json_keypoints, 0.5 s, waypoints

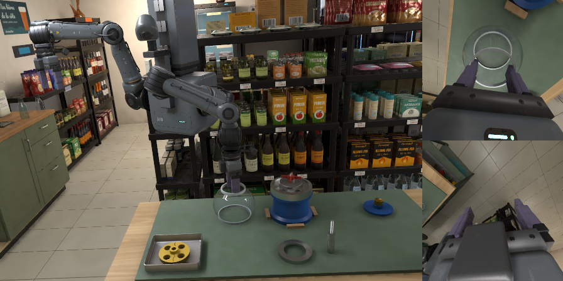R 429 -345 509, 0 0 -100, 0 -100 0, 94. L 306 433 129, 0 0 -100, 74 68 -1, 62. Base. Camera 1256 967 716, -79 -51 -34, -52 85 -7
{"right": {"points": [428.4, -345.4, 628.8, 428.5, -288.4, 508.8, 428.6, -402.4, 508.8]}, "left": {"points": [306.4, 434.0, 248.9, 336.2, 461.2, 128.7, 275.8, 405.7, 129.1]}, "base": [0.0, 0.0, 0.000]}

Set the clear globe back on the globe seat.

{"right": {"points": [428.2, -345.2, 628.7, 428.3, -288.2, 508.7, 428.4, -402.2, 508.8]}, "left": {"points": [305.0, 436.9, 323.9, 336.7, 466.1, 203.7, 272.4, 406.9, 204.1]}, "base": [-0.1, 0.1, 0.000]}
